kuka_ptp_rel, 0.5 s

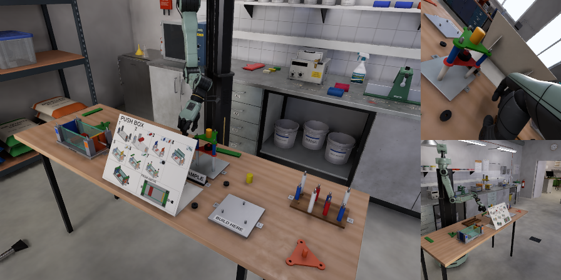R joints -80 7 98 -30 -80 37, 260 490 102, 10 -9 -99, 77 63 2, 23, tips 22 27 129, 22 86 130, 8 52 89, -13 49 80. Torso joints 822. Base. Camera 632 1605 734, -35 -80 -49, -92 39 2

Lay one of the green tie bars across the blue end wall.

PTP_REL {A1 -13.26, A2 1.09, A3 -2.39, A4 -2.22, A5 -1.93, A6 12.96}
GRIP(23.1)
